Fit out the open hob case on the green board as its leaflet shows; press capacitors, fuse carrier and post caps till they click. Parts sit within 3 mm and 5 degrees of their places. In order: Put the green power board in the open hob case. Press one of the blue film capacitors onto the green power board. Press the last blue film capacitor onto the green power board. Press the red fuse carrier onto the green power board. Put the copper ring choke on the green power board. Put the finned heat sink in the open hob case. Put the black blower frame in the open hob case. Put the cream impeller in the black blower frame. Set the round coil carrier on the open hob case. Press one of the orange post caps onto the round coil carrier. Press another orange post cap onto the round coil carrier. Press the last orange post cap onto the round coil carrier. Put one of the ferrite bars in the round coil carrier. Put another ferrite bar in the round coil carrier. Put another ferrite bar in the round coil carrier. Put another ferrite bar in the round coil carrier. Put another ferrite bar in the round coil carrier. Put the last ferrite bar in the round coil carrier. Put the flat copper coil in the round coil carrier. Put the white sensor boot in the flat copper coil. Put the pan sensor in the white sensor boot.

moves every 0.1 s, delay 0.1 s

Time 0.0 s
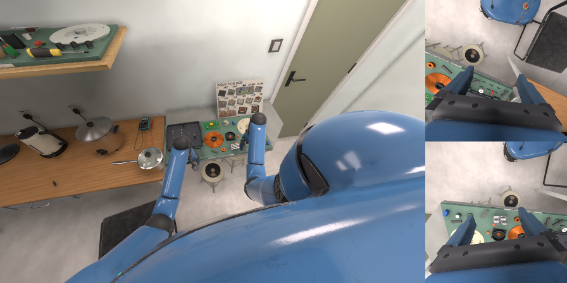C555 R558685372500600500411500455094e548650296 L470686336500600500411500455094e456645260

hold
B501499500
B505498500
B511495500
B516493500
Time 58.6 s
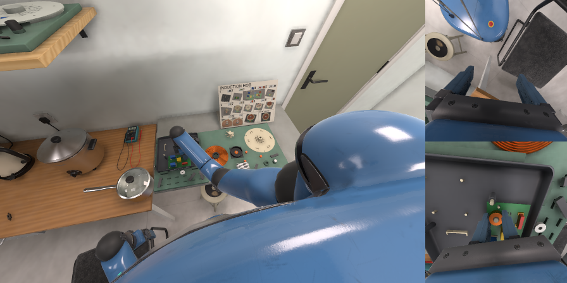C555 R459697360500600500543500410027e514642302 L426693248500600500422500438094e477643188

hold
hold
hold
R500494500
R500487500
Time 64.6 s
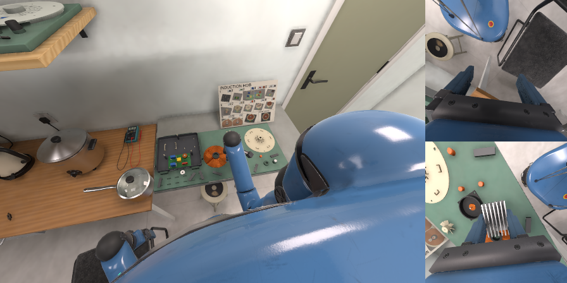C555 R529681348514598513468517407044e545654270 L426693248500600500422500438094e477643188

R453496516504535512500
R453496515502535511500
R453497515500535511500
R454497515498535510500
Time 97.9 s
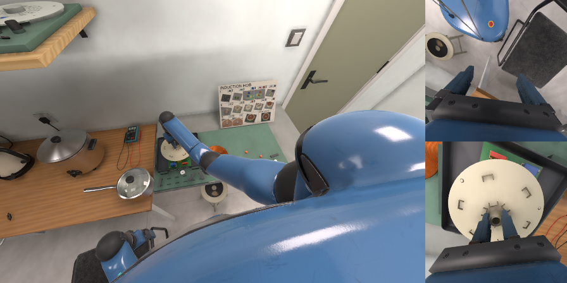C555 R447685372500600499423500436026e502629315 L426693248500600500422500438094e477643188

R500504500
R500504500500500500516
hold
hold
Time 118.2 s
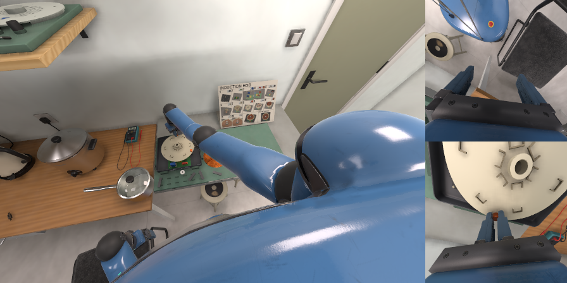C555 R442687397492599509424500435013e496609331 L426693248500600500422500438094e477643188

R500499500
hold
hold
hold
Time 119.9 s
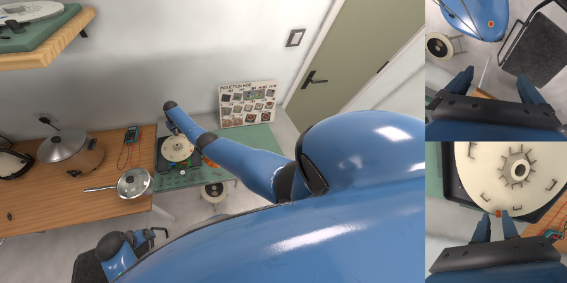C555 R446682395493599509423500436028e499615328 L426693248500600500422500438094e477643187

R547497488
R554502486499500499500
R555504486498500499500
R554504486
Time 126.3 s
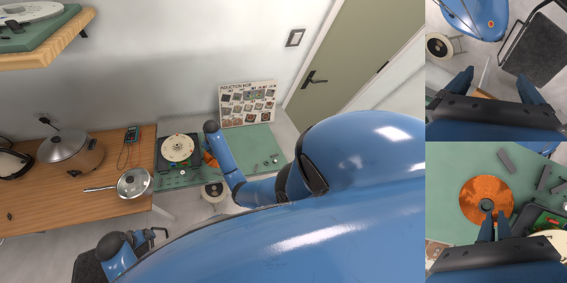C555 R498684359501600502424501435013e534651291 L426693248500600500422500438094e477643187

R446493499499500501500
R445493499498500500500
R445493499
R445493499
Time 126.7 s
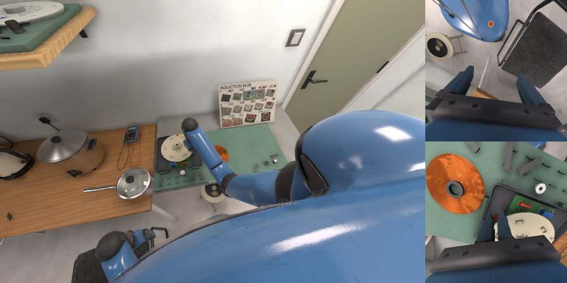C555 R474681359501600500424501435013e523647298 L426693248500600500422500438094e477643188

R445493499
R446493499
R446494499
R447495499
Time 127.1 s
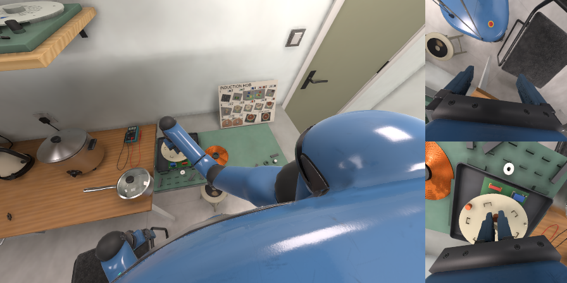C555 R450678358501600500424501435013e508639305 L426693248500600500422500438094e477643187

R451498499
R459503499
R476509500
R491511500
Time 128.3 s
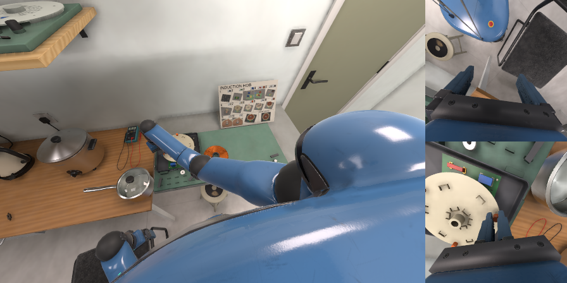C555 R429684357501600500424500435013e493626309 L426693248500600500422500438094e477643188

R500506500
R500504500
R500502500
R500501500
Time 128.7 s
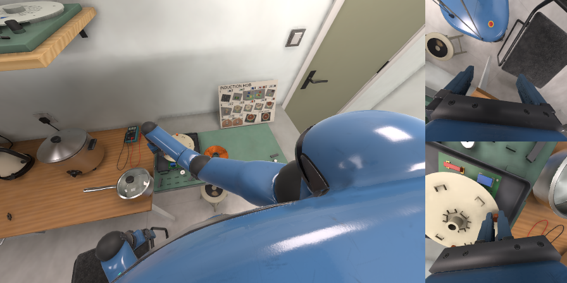C555 R429686357501600500424500435013e493627309 L426693248500600500422500438094e477643188

hold
hold
R500502500
R500504500
R500506500
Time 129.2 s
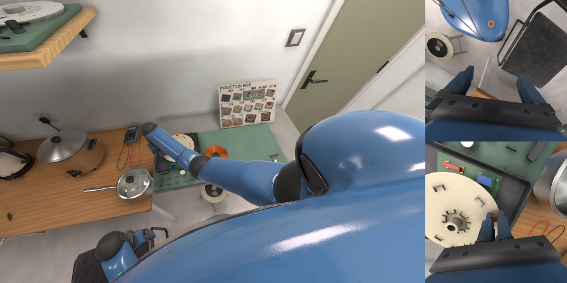C555 R429687357501600500424500435013e493626309 L426693248500600500422500438094e477643188

R500506500
R501508500
R501510500
hold
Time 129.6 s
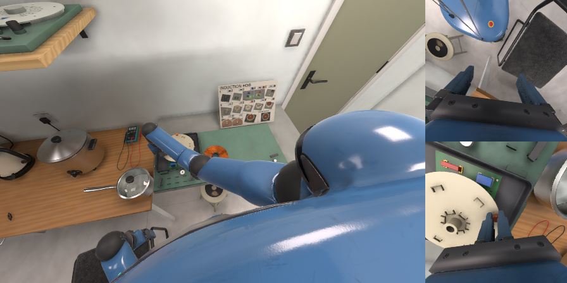C555 R429688358500600500424500435013e492626310 L426693249500600500422500438094e476644188

hold
R501506500
R501503500
R500500500
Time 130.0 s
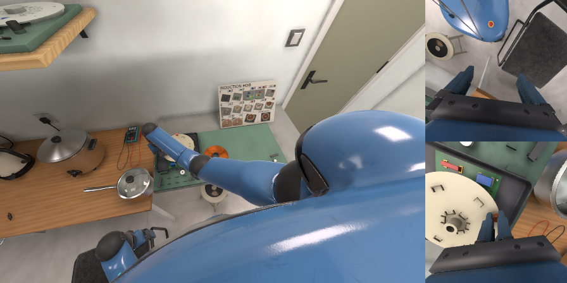C555 R429688358500600500424500435013e493626310 L426693248500600500422500438094e477643188

R500499500
hold
hold
hold
R500500500500501500515
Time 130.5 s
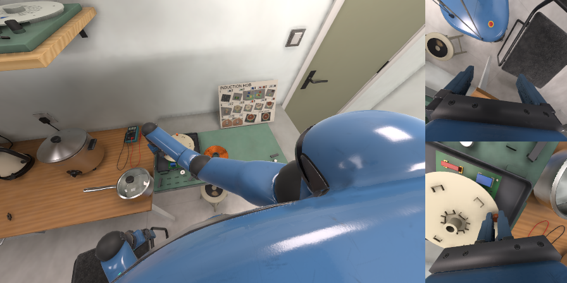C555 R429688357500600500424500435013e493626309 L426693248500600500422500438094e477643188

hold
hold
hold
hold
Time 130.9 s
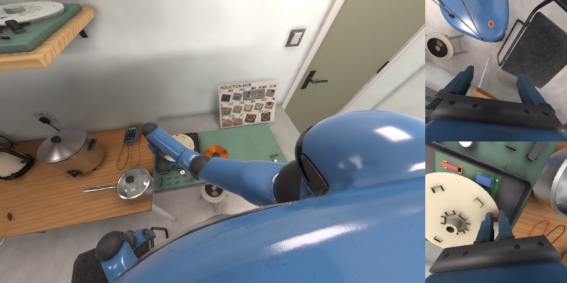C555 R429688357500600500423500436023e493627309 L426693248500600500422500438094e477643188

hold
hold
hold
R501494500
R500489499
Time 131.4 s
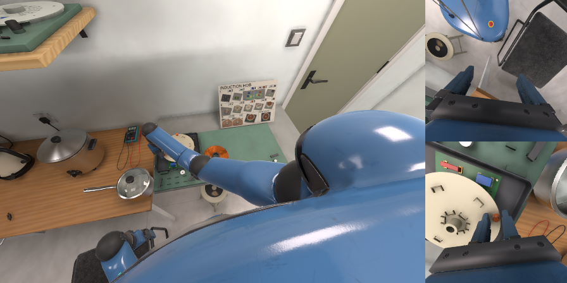C555 R429688357500600500423500436028e493626309 L426693248500600500422500438094e477643188

R500484493500503500500
R500483485500508500500
R499490476500513500500
R499500470500516499500
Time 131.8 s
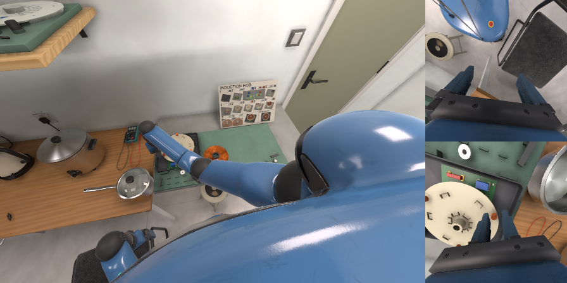C555 R429681353500600500418500442028e494628307 L426693248500600500422500438094e477643187

R499505468500517499500
R498507467500517500500
R499507467500517500500
R499507468500517500500
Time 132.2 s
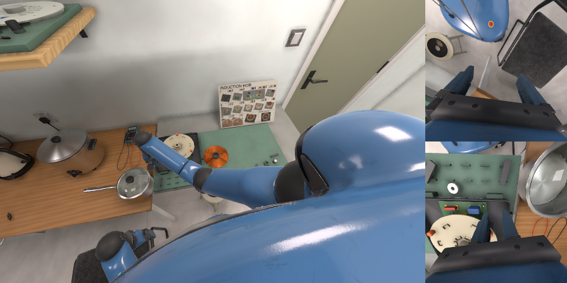C555 R429683338500600500406500465028e496634299 L426693248500600500422500438094e477643188

R499507468500517500500
R499507469500517500500
R499507472500515500500
R499507476500512500500
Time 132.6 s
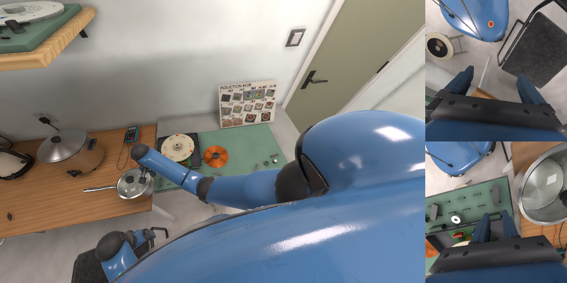C555 R428687323501600501400501493028e500640290 L426693248500600500422500438094e477643188

R499506484499509501500
R500505490499505500500
R500503496500502500500
R500501499
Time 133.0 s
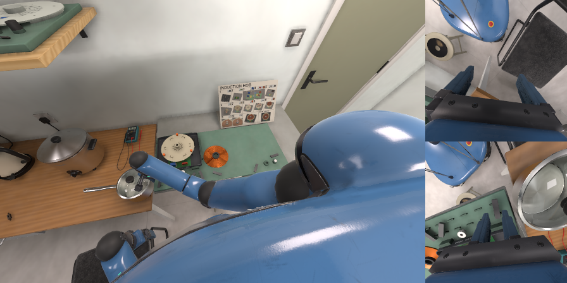C555 R428689318500600500400500502028e501641288 L426693248500600500422500438094e477643188

hold
hold
R500504500
R500510500
R500517500500501500500
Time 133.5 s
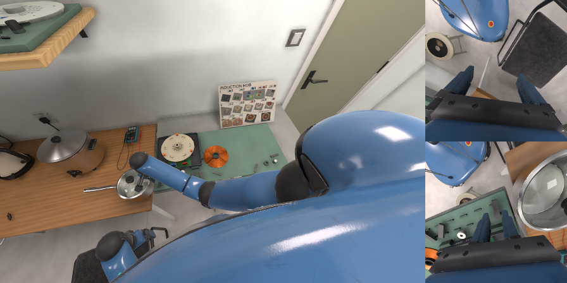C555 R428689318500600500400500502028e501641288 L426693248500600500422500438094e477643188

R499520500
R500517500
R500511500
R500506500
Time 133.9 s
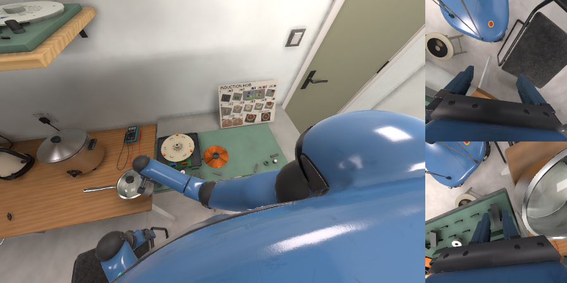C555 R428697318500600500400500503028e501641287 L426693248500600500422500438094e477643187

hold
hold
R500499500500500500472
hold
hold
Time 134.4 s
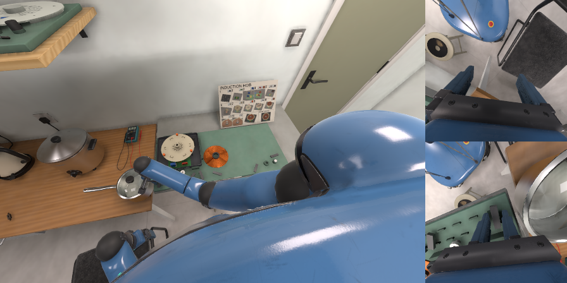C555 R428699318500600500400500503028e502641288 L426693248500600500422500438094e477643188

hold
hold
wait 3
R500494500
R501488501
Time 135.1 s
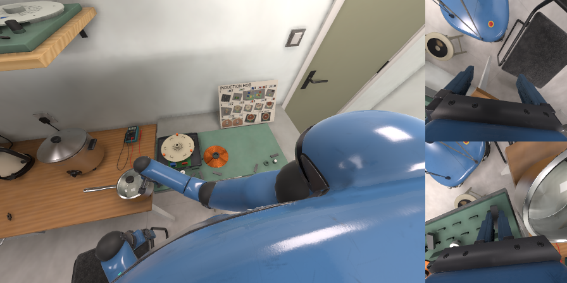C555 R428699318500600500400500503014e501641288 L426693248500600500422500438094e477643188

R503480508500502500500
R506474517500504500500
R511475529500506500500
R515481540500508500500
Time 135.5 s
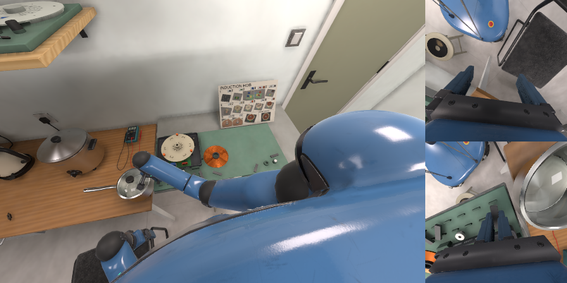C555 R429690322500600500400500506014e502641289 L426693248500600500422500438094e477643188

R516485546500510499500
R517486547500510499500
R517486546500510500500
R517488545500510500500
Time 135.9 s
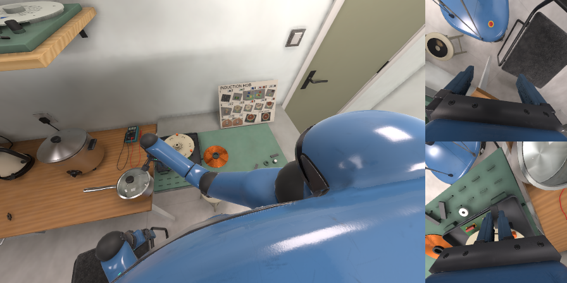C555 R436683341500600500402500520014e502638298 L426693248500600500422500438094e477643187

R515496540500509500500
R512504532501507500500
R507509519501504500500
R502510507
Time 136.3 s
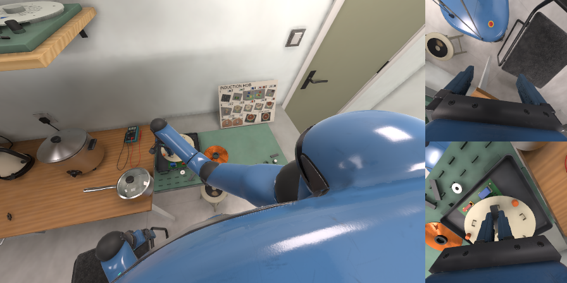C555 R442681358500600500406500533014e502634307 L426693248500600500422500438094e477643187

R500506500
hold
hold
hold
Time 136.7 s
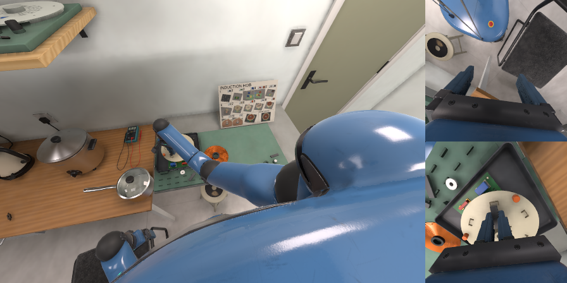C555 R443684360500600500406500534014e503634307 L426693248500600500422500438094e477643188

R500503500
R500506500
R500507500
R500506500
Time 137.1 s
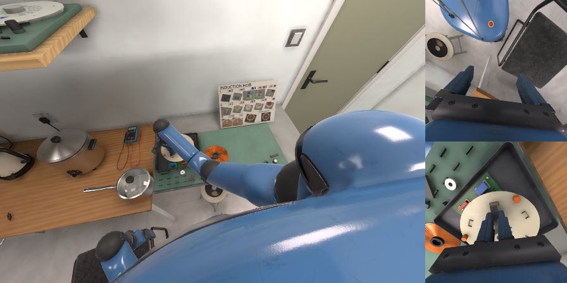C555 R443685360500600500406500534014e502634307 L426693248500600500422500438094e477643187

R500505500
R500504499
hold
R500500500
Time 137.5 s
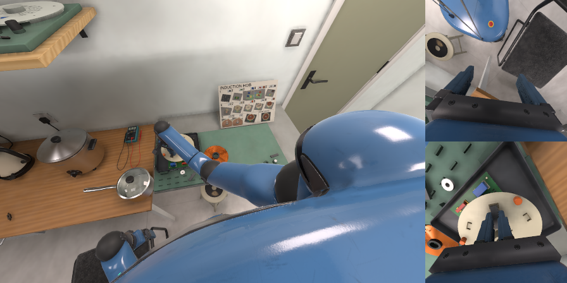C555 R443688360500600500406500534014e503634307 L426693248500600500422500438094e477643188

hold
hold
hold
R500500500500500500515
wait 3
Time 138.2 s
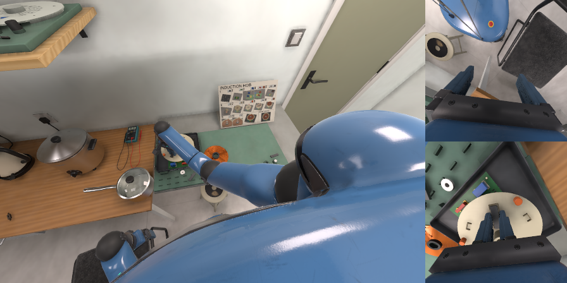C555 R443688360500600500406500534025e503634307 L426693248500600500422500438094e477643188

hold
hold
R500495500
R501490498
R506486492500502500500
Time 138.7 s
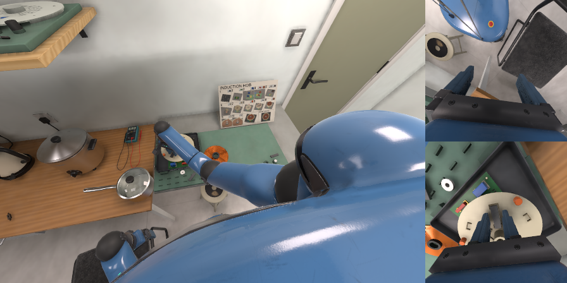C555 R443687360500600500406500534029e503634307 L426693248500600500422500438094e477643187

R514485485500503500500
R522492476500505500500
R529501468500506500500
R532505465500507500500
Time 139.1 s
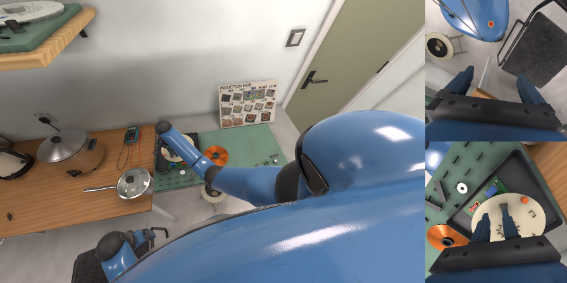C555 R448682354500600500408500538029e508640302 L426693248500600500422500438094e477643187

R532506465500507501500
R531507464500507501500
R531508465500507500500
R527508470500506499500
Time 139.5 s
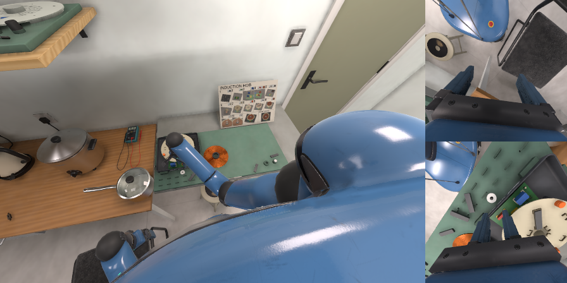C555 R462684338498600501412498547029e522649289 L426693248500600500422500438094e477643188

R522507476499505499500
R515507484499503499500
R508506491499501499500
R503504496499501499500
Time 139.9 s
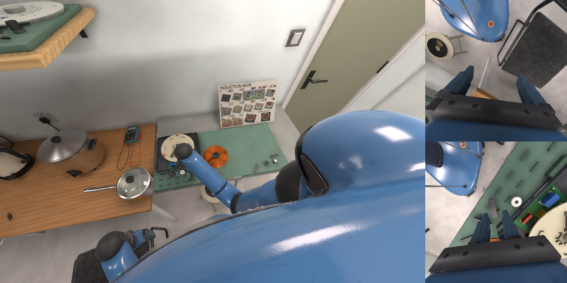C555 R472688328499600501416498554029e532653280 L426693248500600500422500438094e477643188

hold
hold
hold
R500504500
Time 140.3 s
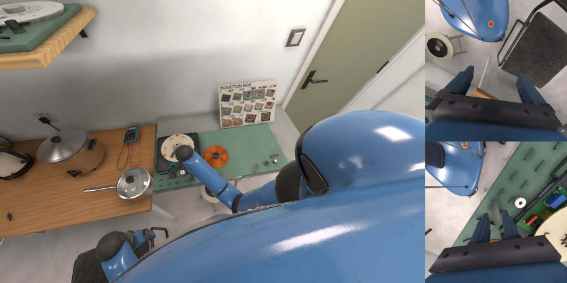C555 R473689327500600500416500555029e533653279 L426693248500600500422500438094e477643187

R500510500500499500500
R500517500
R499521500500499500500
R499517500
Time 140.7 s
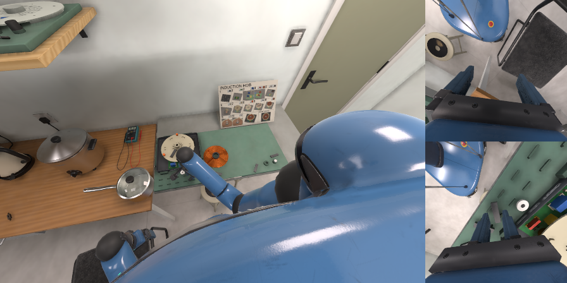C555 R472694327500600500416500554029e534653279 L426693248500600500422500438094e477643188

R500511500
R500505500
hold
hold
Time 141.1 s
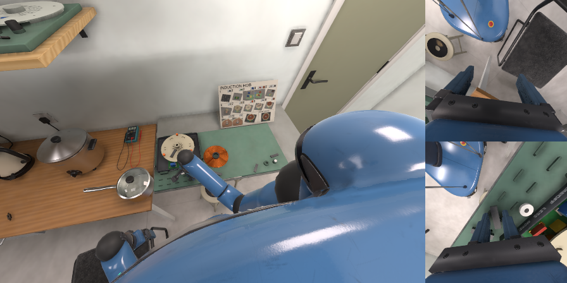C555 R472699327500600500415500553029e534653278 L426693248500600500422500438094e477643188

R500499500500500500471
hold
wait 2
R500500500
hold
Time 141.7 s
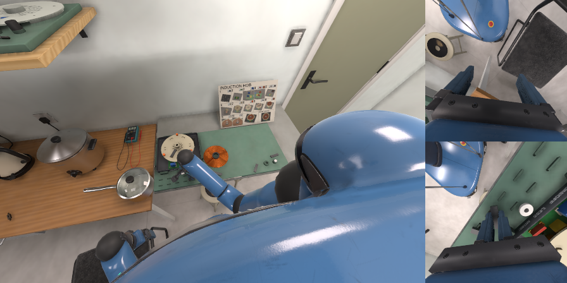C555 R472698327500600500415500553014e534653278 L426693248500600500422500438094e477643188

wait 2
R500495500
R499488501
R494479507500503500500
R488474514500508500500
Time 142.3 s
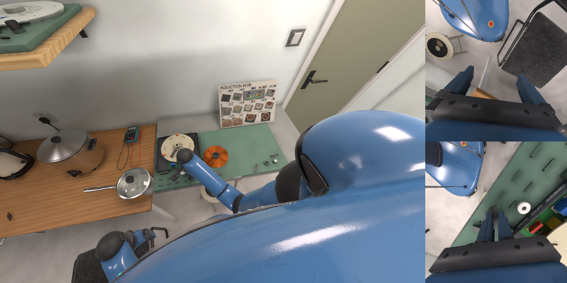C555 R472695327500600500416500554014e534653278 L426693248500600500422500438094e477643188

R480476523500513500500
R474482529500516499500
R472486532500517500500
R472488532500517500500
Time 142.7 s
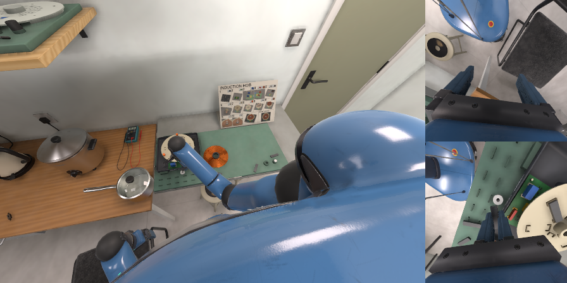C555 R462686338501600500428500570014e523650287 L426693248500600500422500438094e477643188

R472488532500518500500
R472488532501518500500
R472488532501517501500
R472489532501517501500
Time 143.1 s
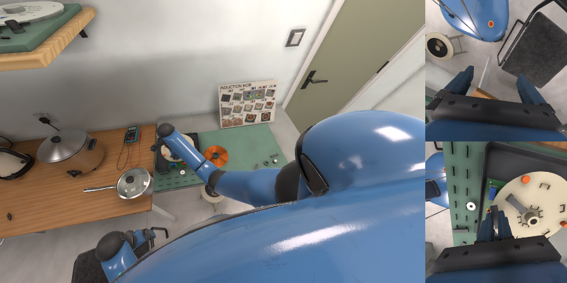C555 R450681352501600500450501586014e510642300 L426693248500600500422500438094e477643187

R472491532500517501500
R473494530500517500500
R476503526501515500500
R481513521501511501500
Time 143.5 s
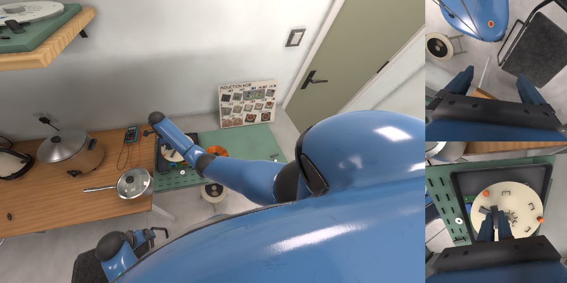C555 R438678366501600499474501597014e498629312 L426693248500600500422500438094e477643187

R490516511501506501500
R497513503
R500507500
R501502499500500500500
